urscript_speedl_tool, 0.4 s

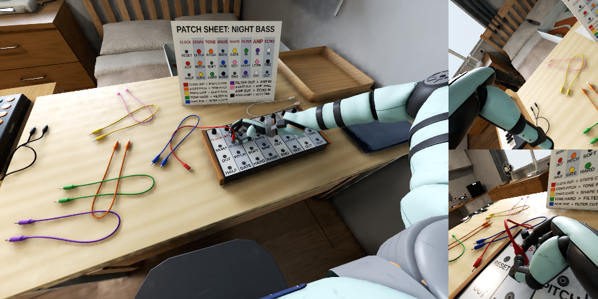R 45 439 341, -74 41 -53, -58 0 81, 2, tips 15 28 90, 16 48 92, 6 38 52. L -415 58 166, 0 100 0, 24 0 -97, 81, tips 13 10 103, 18 -89 104, 3 -90 105. Base. Head -14 46. Camera 1308, 4 83 56, 100 -4 0

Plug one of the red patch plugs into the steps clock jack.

speedl(in_tool([-0.010, -0.004, 0.000, 0.00, 0.00, 0.00]), a=5) # right
rq_move(255) # right
set_thumb([-0.002, -0.007, 0.003]) # right
set_index([-0.003, 0.005, 0.003]) # right
set_middle([0.000, 0.000, 0.000]) # right
speedl(in_tool([0.000, 0.000, 0.000, 0.00, 0.00, 0.00]), a=5) # left
rq_move(0) # left
set_thumb([0.000, 0.000, 0.000]) # left
set_index([0.000, 0.000, 0.000]) # left
set_middle([0.000, 0.000, 0.000]) # left
set_base([0.000, 0.000, 0.000])
set_head([0.00, 0.00])
